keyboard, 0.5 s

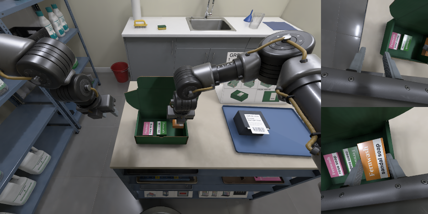R 84 541 402, 0 95 31, 100 0 -1, 51. L -200 429 349, 13 93 34, 99 -14 -1, 40. Base. Head 0 48. Camera 1521, 0 74 67, 100 0 0

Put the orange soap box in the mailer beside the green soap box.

R> a6 f64 w1 x5
